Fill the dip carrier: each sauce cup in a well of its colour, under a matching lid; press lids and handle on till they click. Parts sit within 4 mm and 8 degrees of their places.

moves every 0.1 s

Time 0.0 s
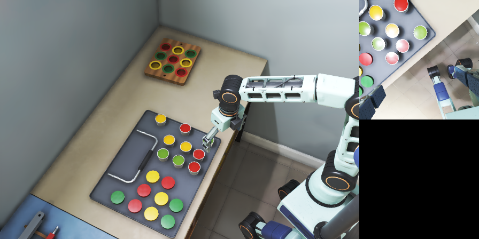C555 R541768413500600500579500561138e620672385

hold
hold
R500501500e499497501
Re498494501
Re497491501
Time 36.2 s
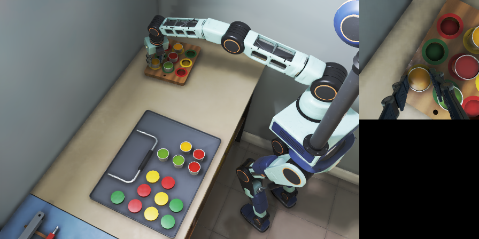C555 R472805548490597524591500541046e553717490

hold
hold
hold
hold
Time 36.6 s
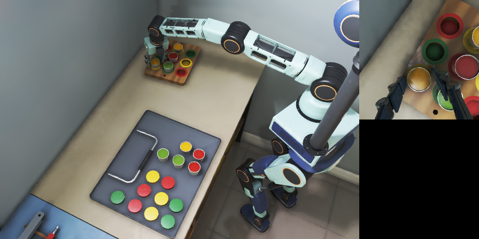C555 R472805548490597524591500541062e553717490

hold
hold
R500489500
R500478497
R502474483
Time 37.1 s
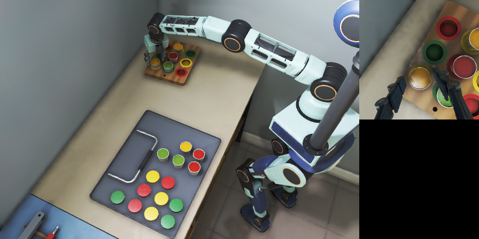C555 R472801548489597524591500541062e554713489

R504477467
R505485455
R506494450500500500500
R506500448
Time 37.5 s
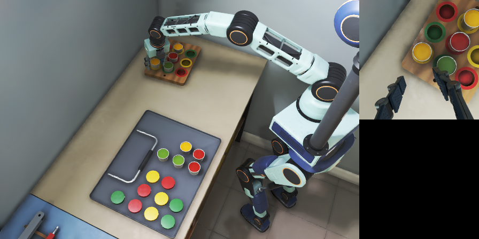C555 R474794533489596524591500541062e555695478

R506500448501500500500
R506500449
R506501448
R506501448500500500500e505485473
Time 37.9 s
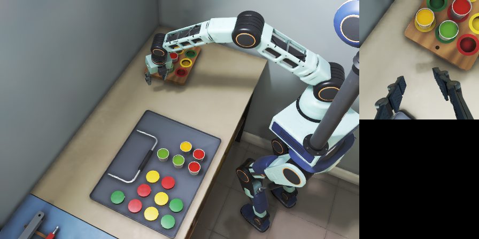C555 R476794510488596525591500541062e557685463

R506500448
R506500447501500500500
R506500447
R506501448
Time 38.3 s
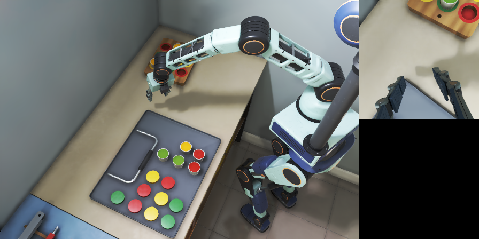C555 R479795487488596526591500541062e559680450

R506500449
R506500449501500500500
R506500447
R507501446
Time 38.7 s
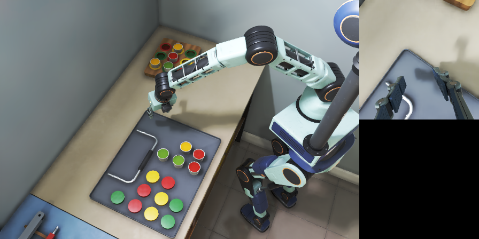C555 R481795461487595527591500541062e561678437

R507501448500500500500
R506500449
R506500449500500500500
R506501449
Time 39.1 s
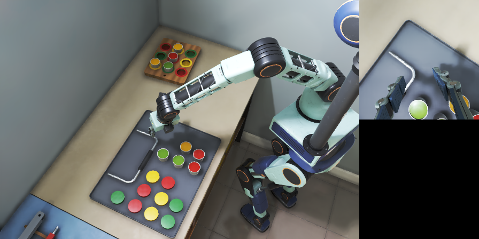C555 R484795438487595528591500541062e564679424

R505501453500500500500
R504500464
R503500476500500500500
R501500490
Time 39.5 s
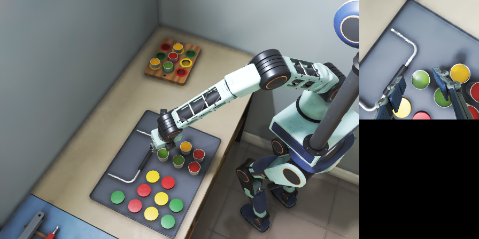C555 R485795422487595528591500541062e566681416

R500500497
hold
hold
R500507500
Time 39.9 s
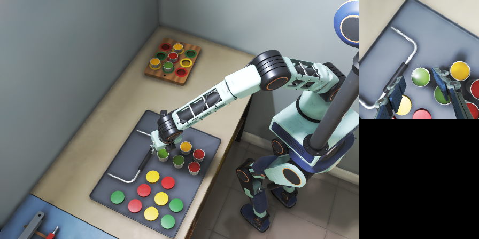C555 R485795421487595528591500541062e566681416

R500515500
R500522500
R501523500
R500519500
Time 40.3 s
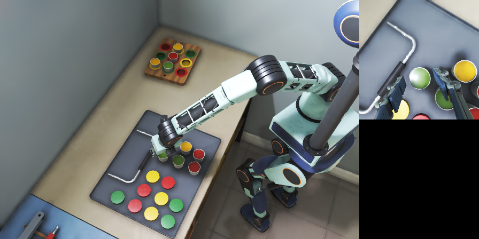C555 R485803421487595528591500541062e563685415

R500513501
R500506500
hold
R500500500
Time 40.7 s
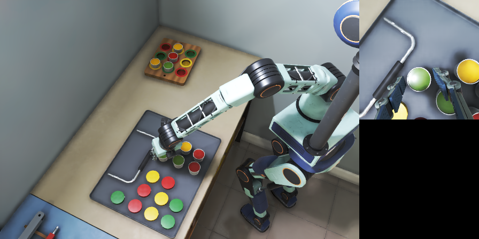C555 R486807421487595528591500541062e562687414

R500500500500500500483
hold
hold
hold
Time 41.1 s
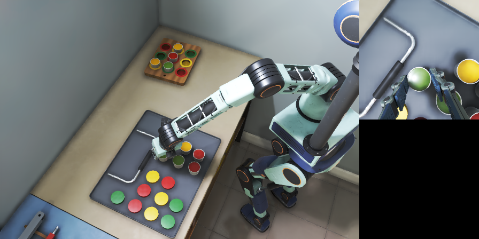C555 R485807421487595528591500541047e562687414

hold
hold
R500490501
R500478502
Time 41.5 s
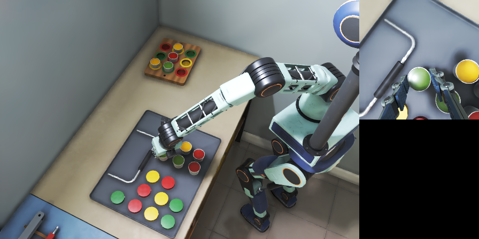C555 R486804421487595528591500541046e563686415

R499467510
R498464520
R497474534
R497487545
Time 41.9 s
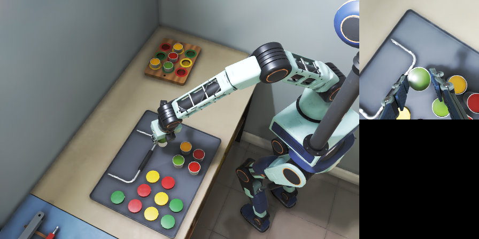C555 R485791432487595528591500541046e566678421

R497496550
R497499551
R496500552
R496501552
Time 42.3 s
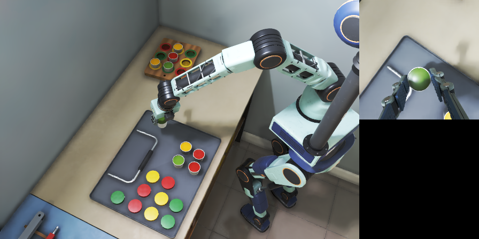C555 R484791455487595528591500541046e565675432

R497501551
R497500550
R497500551
R496500551
